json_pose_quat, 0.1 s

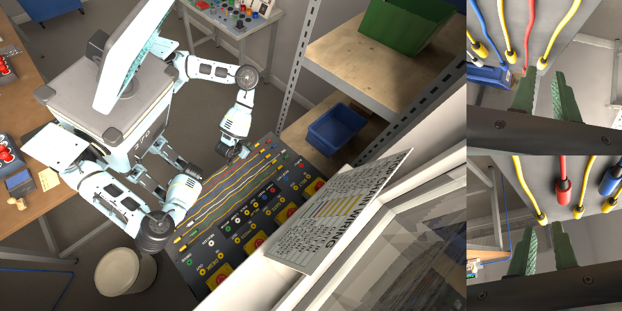R 248 -194 41, -31 -70 -65, 92 -40 0, 20. L 448 258 40, 31 70 -65, -91 41 1, 20. Base. Camera 645 -311 983, -23 44 -87, 90 44 -1
{"right": {"position": [0.248, -0.194, 0.041], "rotation": [0.230, 0.758, 0.498, -0.353], "gripper": 0.020}, "left": {"position": [0.448, 0.258, 0.040], "rotation": [0.351, -0.493, 0.761, 0.232], "gripper": 0.020}, "base": [0.000, 0.000, 0.000]}

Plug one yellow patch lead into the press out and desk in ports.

{"right": {"position": [0.243, -0.201, 0.038], "rotation": [0.229, 0.759, 0.497, -0.352]}, "left": {"position": [0.452, 0.265, 0.039], "rotation": [0.352, -0.490, 0.763, 0.231]}}
